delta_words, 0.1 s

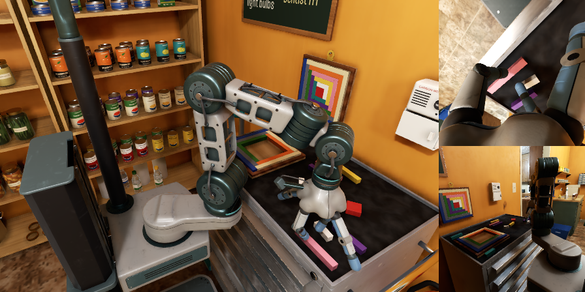R 224 555 467, -1 100 1, 88 1 48, 28, tips 0 -23 157, 124 0 138, 0 24 158, -124 0 138. Base. Camera 1567, -1 54 84, 100 2 0

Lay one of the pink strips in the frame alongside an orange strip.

R right 7 down 11 near 18 tipaway 0 close 1t500501500i500500500m500500500r500500500 B500500500
